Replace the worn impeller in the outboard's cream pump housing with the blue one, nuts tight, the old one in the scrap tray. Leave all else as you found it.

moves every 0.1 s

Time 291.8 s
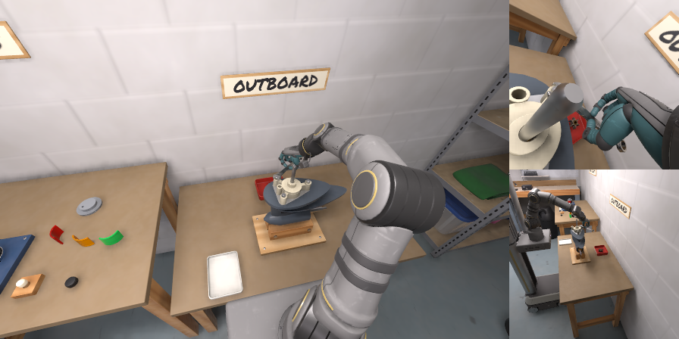C544 R532631386500600500434499575002t514529590i517549593m506538553e550558295 E488544

R507500494500511500500
R507500493500511500500
R507500493499512500500
R507501493499512500500t503508496i501489493
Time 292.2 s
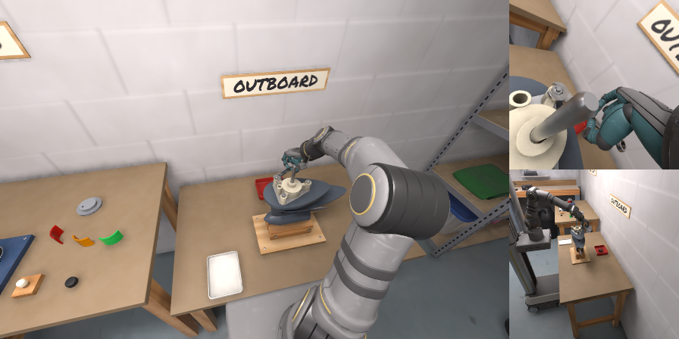C544 R534631385499600500445500584002t515530590i517550593m506538553e547556292 E488544

R506500493500512500500
R505500492500511500500
R505500492500511500500t501508496i499487493
R504501491499511500500t501505497i498489494
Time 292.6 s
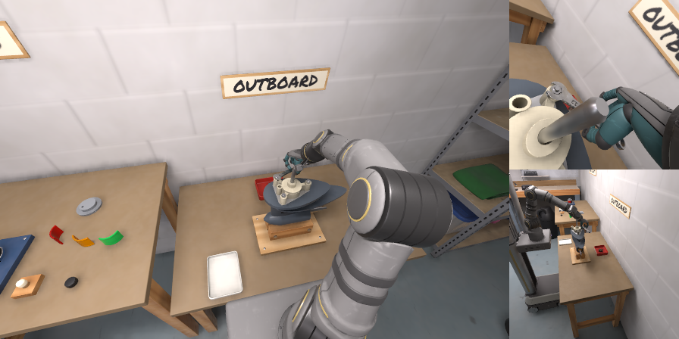C544 R536631383499600500457499590001t516530590i519550593m506538553e545554288 E488544

R504500491500511500500t500502499i497492496m500499502
R504500491500511500500t501502499m500499503
R505500492500512500500m500499504
R506501492499512500500
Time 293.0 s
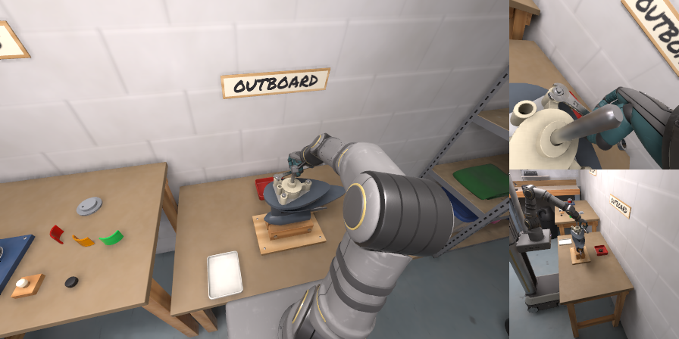C544 R536631380499600500470499595001t515530590i515551593m506537556e542552285 E488544

R505501492499512500500
R505501491499512499500
R505501490500512499500m500500501
R505501490500512500500
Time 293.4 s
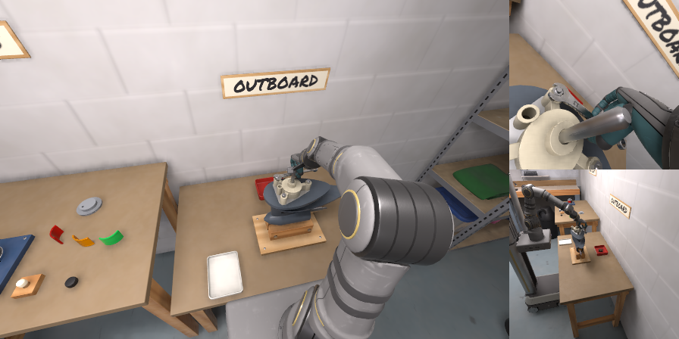C544 R537631378500600500484500599001t515530590i515551593m506537558e539551282 E488544

R504501491500510500500t501501500
R504501493500507500500
R503501495m500500501
hold
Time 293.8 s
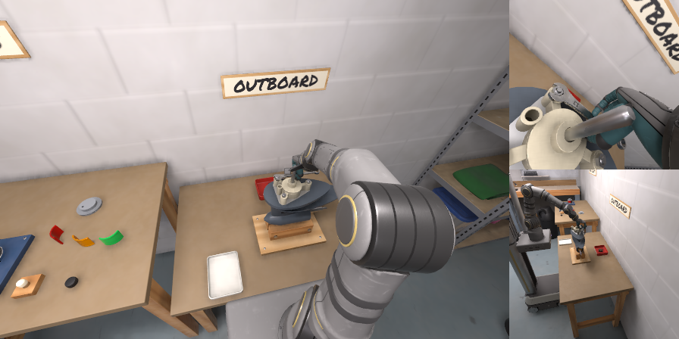C544 R538631377500600501491499600001t515530590i515551593m506536558e538551280 E488544

hold
R502500500499495500500
R501500503499490500500
R500500506500486500500
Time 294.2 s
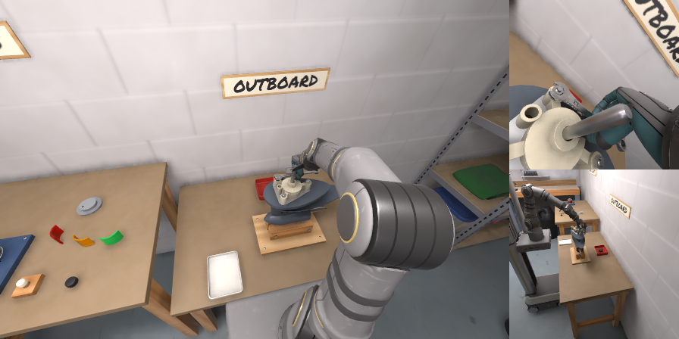C544 R538631378500600500484500599001t516530590i515550593m506536559e538551281 E488544

R499500508500486500500
R499499506500490500500m500500499
R500499504
Rt499503499
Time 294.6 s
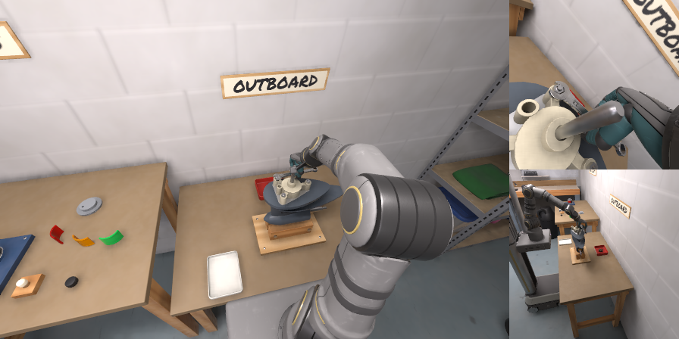C544 R537631380500600500474500597002t516528591i515549593m506536558e540552284 E488544

Rt499504499m500500499
Ri502492495m500501498
Rt499505498i502491494m500500498
Rm500500498
R500500501m500500498
Rm500500498
R501500501
R501500501t499505499m500501498
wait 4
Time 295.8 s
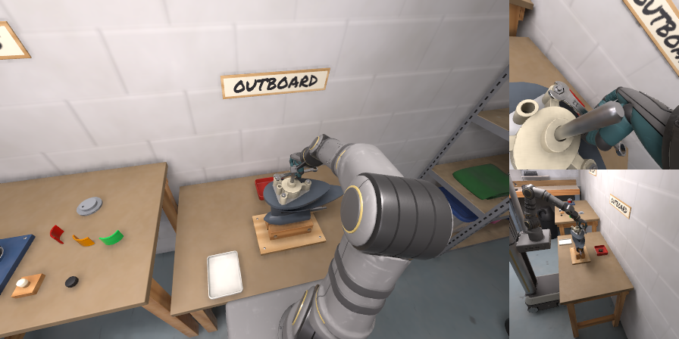C544 R537631380500600500474500596003t516528591i515549593m506538553e541552284 E488544

R501500502i502492495
R502500502
R504500503
R506499504
R508498505t499504499i500494496m500500501
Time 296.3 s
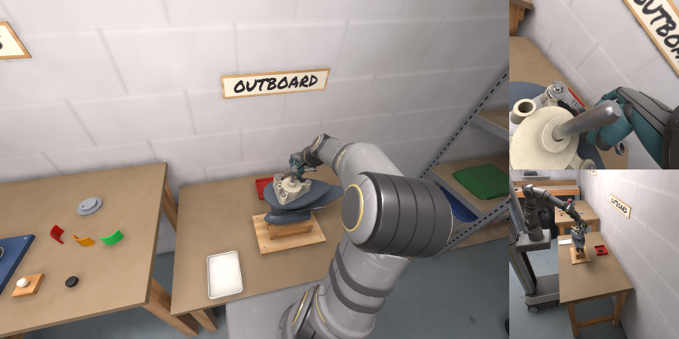C544 R538631380500600500474500596003t516527591i517548593m506538553e541552285 E488544

R510498506
R511498507i500493495
R508498506
R507498505
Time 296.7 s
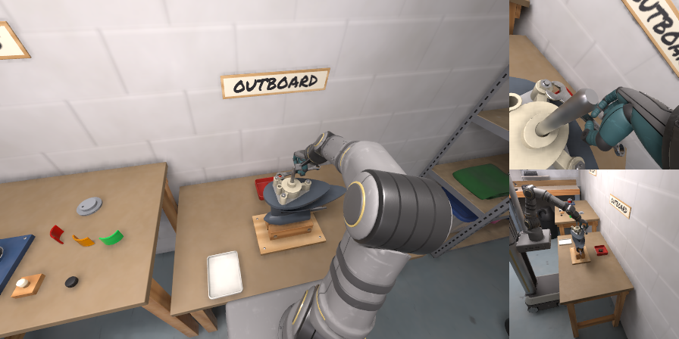C544 R541630382500600500474500596004t515526592i515547592m506538554e542553286 E488544

hold
R503499502
Rt500507496i501495497m500500499
hold
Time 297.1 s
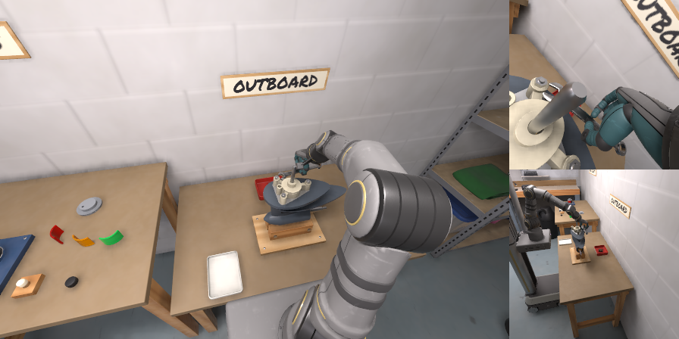C544 R542630383500600500474500596004t515526592i516547591m506538553e543553287 E488544

hold
hold
hold
R500497500
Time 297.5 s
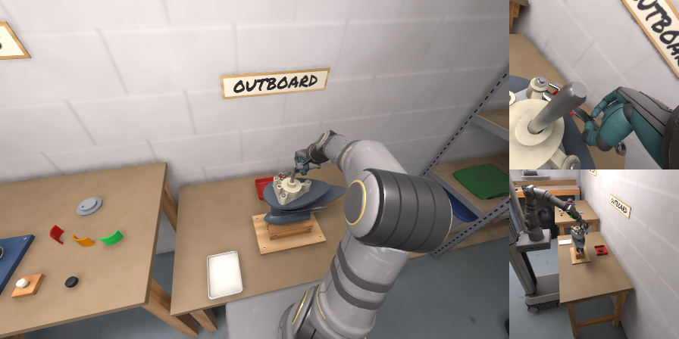C544 R542630383500600500474500596004t515526592i516547591m506538553e543553287 E488544

R500493500
R500488500
R501484501500501500500
R505484503500505500500
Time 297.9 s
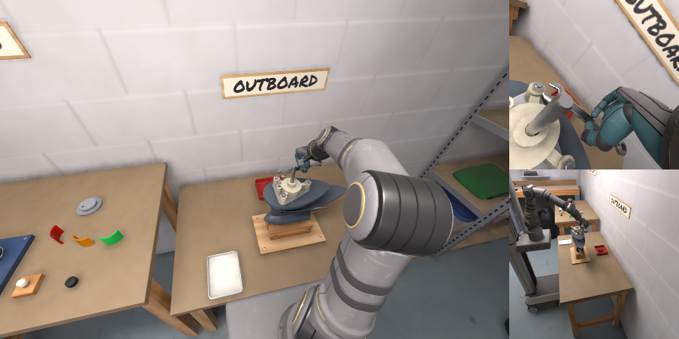C544 R542626383500600500475500597004t515526592i516547591m506538553e542552285 E488544

R511485506500509500500
R517489510500514500500
R522492512500518500500
R524495513500521500500
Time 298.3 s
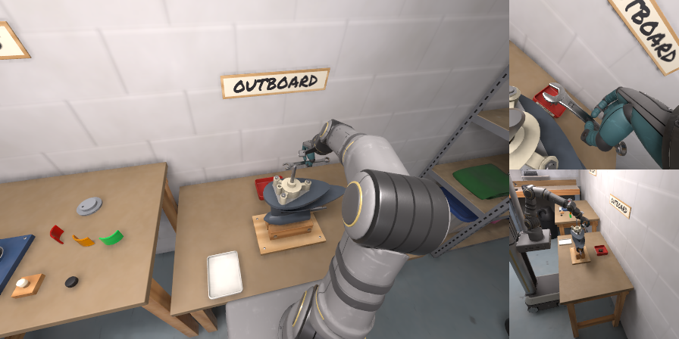C544 R548623386500600500491500600004t515526592i516547591m506538553e542553286 E488544

R525496513500522500500
R525498513501522500500i501496498
R524501511501522500500
R524507508501522500500
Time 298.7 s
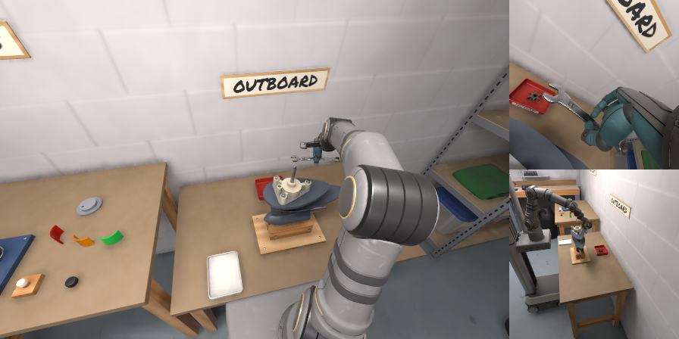C544 R556622390500600500518500598004t515526592i516547592m506538553e542554289 E488544

R523511506500522500500
R523515504500522500500
R522516504500522500500
R522517503500522499500
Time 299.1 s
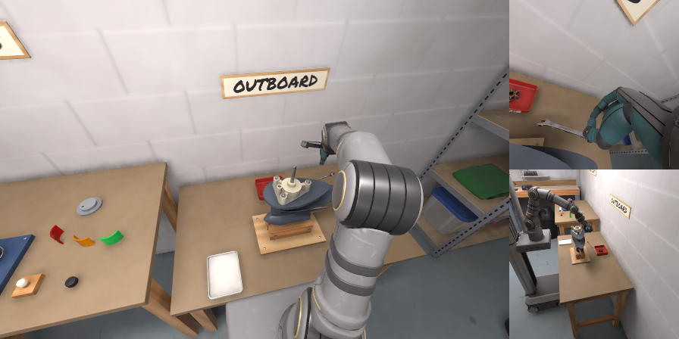C544 R564627392500600500543500590000t515532589i516544589m506538553e541555294 E488544

R521516503500521499500t500500501i499504502m499499510
R516512502500516500500
R509506501500509500500t500499502
Rm500500502
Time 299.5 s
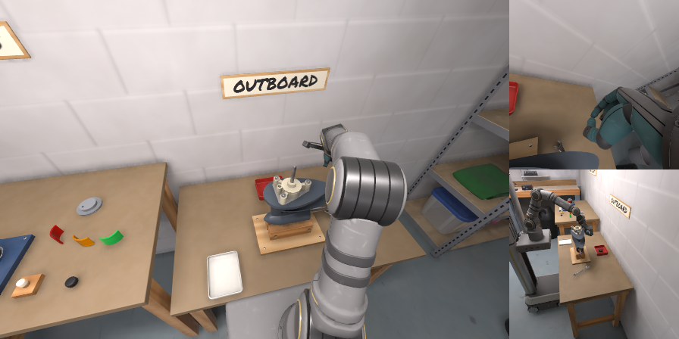C544 R569631392500600500558500581000t515531590i516548592m505537562e540557298 E488544

Rm500500501
hold
hold
R503499492500499500500
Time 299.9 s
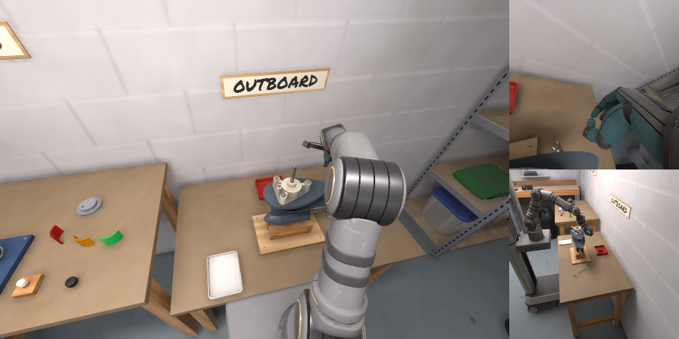C544 R570631392500600500558500581000t515531591i515548592m505536562e540557298 E488544

R507497481500497500500
R514495465500494500500
R518493452500491500500
R522492443500490500500
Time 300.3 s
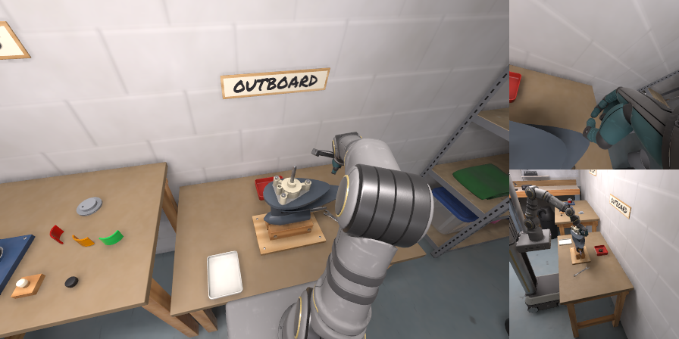C544 R574630380500600500552500585000t515531591i515548592m505536562e540553289 E488544

R523492439500489500500
R524493440499489500500
R525496444499489500500
R528508458499491500500
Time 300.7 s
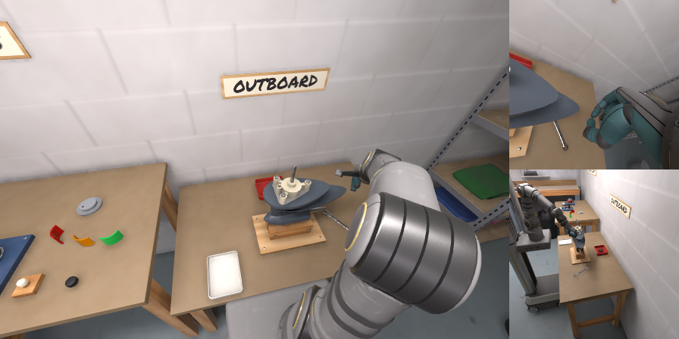C544 R583628359500600501541499591000t515531591i515548592m505536562e538550274 E488544

R533522474499492500500
R537537490499494500500
R541545501499495500500
R541550506500496500500
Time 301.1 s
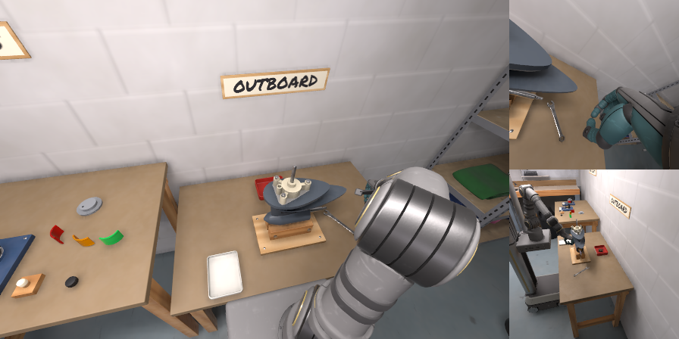C544 R596640356499600500534500594000t515531591i515548592m505536562e543551279 E488544

R541552507500496500500
R537554508500496499500
R532556509500495499500
R525557509501494499500
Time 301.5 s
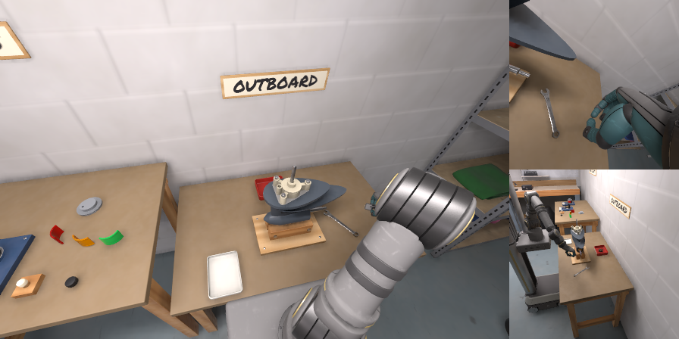C544 R608659358500600499529501596000t515531591i515548592m505536562e558559292 E488544

R519558507501493500500
R515558506501493500500
R512558505500492500500
R511558505500492499500
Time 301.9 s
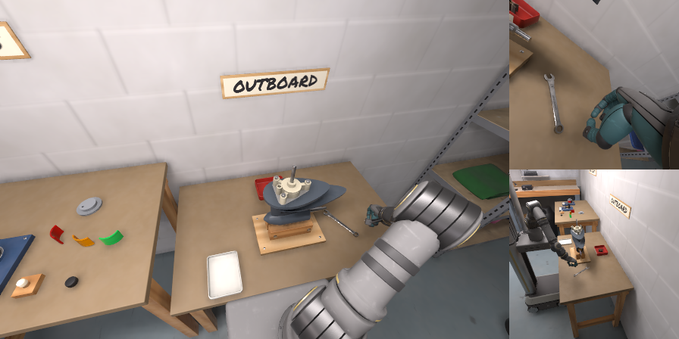C544 R614680360499600499521501598000t515531591i515548592m505536562e573572297 E488544

R510555504501493499500
R508545503501495500500
R505532502501496500500
R503518501
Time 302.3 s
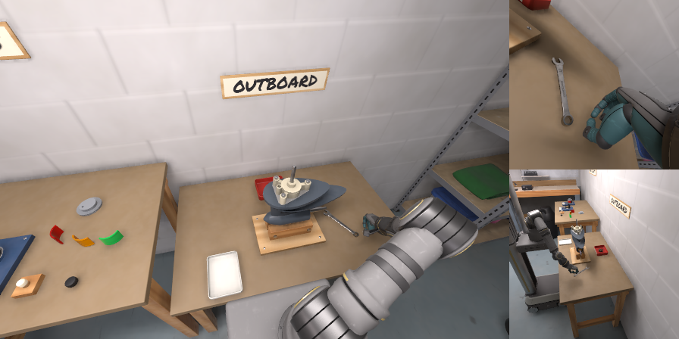C544 R616695361499600500514500599000t515531591i515548592m505536562e583585299 E488544

hold
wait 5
R499499500
hold
hold
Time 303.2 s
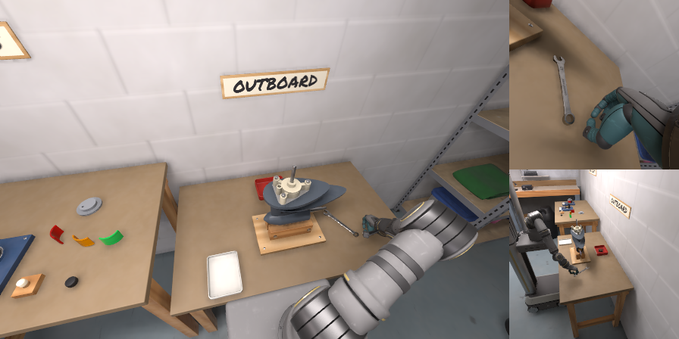C544 R616696361500600500514500599000t515531591i515548592m505536562e584587299 E488544

hold
Rt500503500i500497500
Rt500505500i501495500
R499500500
R496502501t500501499i500499499
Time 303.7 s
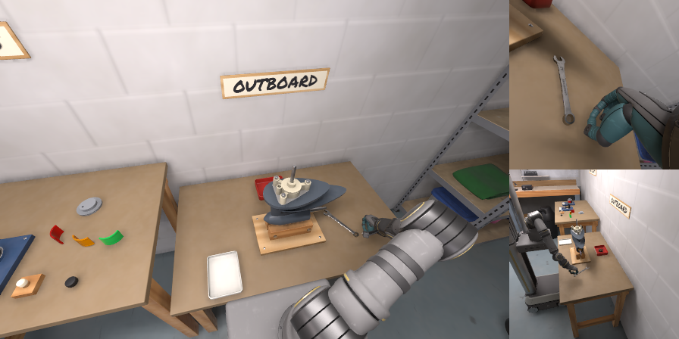C544 R616696361500600500514500599000t515534591i516544592m505536562e584586299 E488544

R492504501499500500500t500503498i500497498m500500499
R489508501m500500497
R489511501t501505498i501495498
R492513501t500502499i500498499m500500497
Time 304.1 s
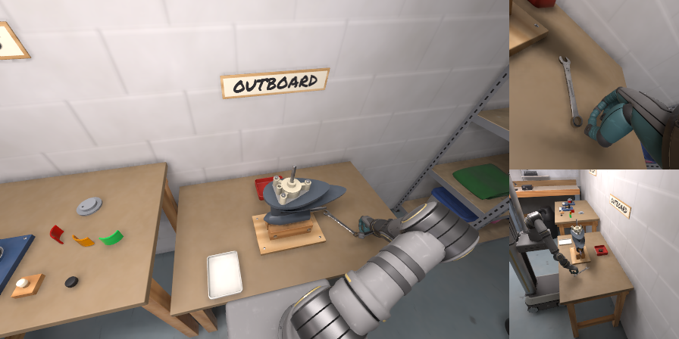C544 R613699361500600500514501599000t515535590i516544591m505537560e585587299 E488544

R496514500m500500497
R498512500
R500508500
R500504501
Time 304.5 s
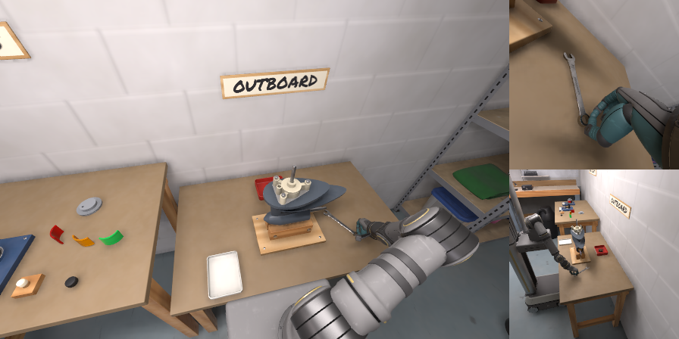C544 R612703361500600499514501599000t515535590i516544591m505537557e587591298 E488544

hold
hold
Rt500501499
Ri500499499
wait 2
R499501500
R499502500
R499504500
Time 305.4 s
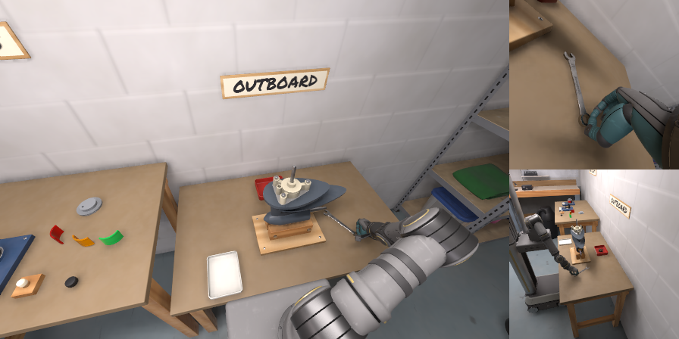C544 R612703361500600500514500599000t514535590i516544591m505537557e587591298 E488544

R500504501500500499500
R500505501
R500505500
R500505500
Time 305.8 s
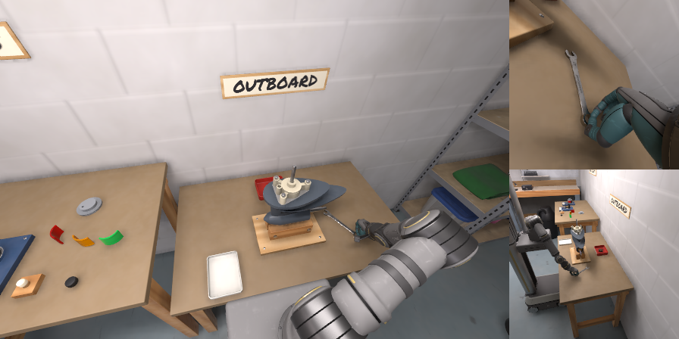C544 R612705361500600500514500599000t514535590i516544591m505537557e588593298 E488544

R500505499t501503499i501498500
R500500500t501505498i501496499m500501498
Rm500500498
Rm500500498
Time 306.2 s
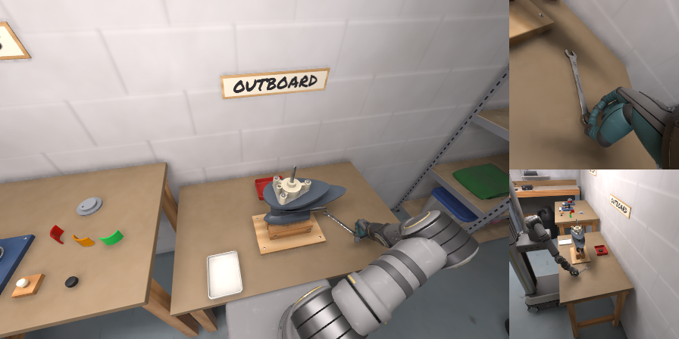C544 R612705361500600500514500599000t515535590i517544591m505537556e588593298 E488544

Rm500500498
hold
Rm500501498
hold
R500503499t500502499i499498500
R501504499t500501499i500499500m500500501
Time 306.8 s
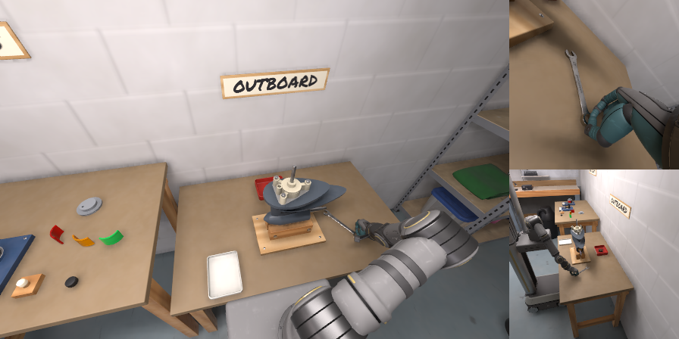C544 R612705361500600500514500599000t515535590i516543591m505538553e588593298 E488544

R503502500500500500500t500503498i500497499m500499503
R506501501t501505498i501496499m500500501
R510500501
R513501502m500501498
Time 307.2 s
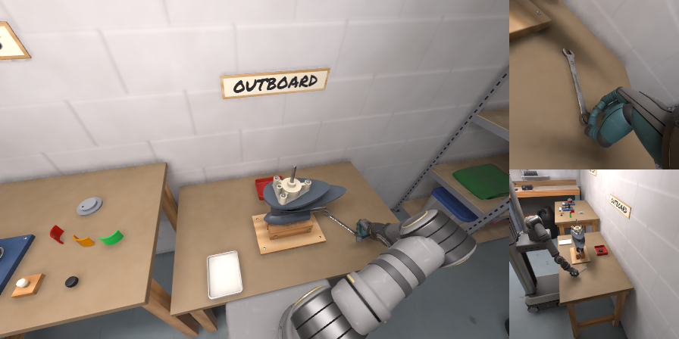C544 R615705361500600500514500599000t515535590i517543591m505538554e588593299 E488544

R515501503
R516501503500500500500
R517501503
R516500503i500496498
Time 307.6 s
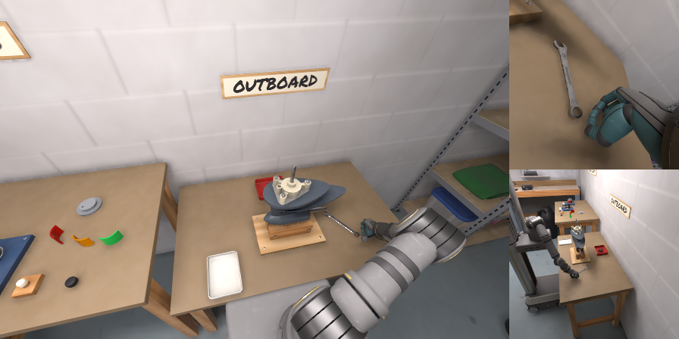C544 R620705362500600500514500599000t515535590i517543591m505538553e587595301 E488544

R516500503
R516501503
R516501503
R516500503
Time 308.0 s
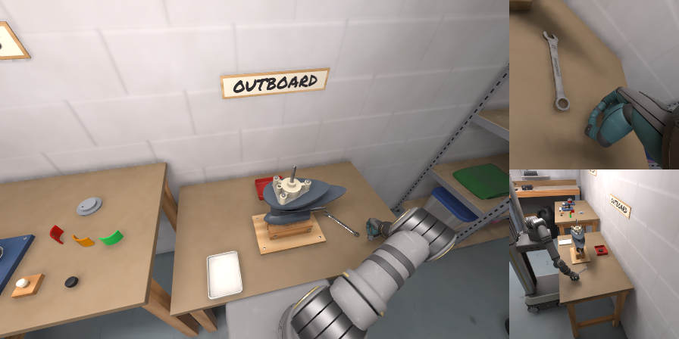C544 R626705363500600500514500599000t514535590i516543591m505538553e587598304 E488544

R516500503t500503499i500498499
R516500503t500502499i500499499m500499501
R516501503m500499502
R516501503m500499503
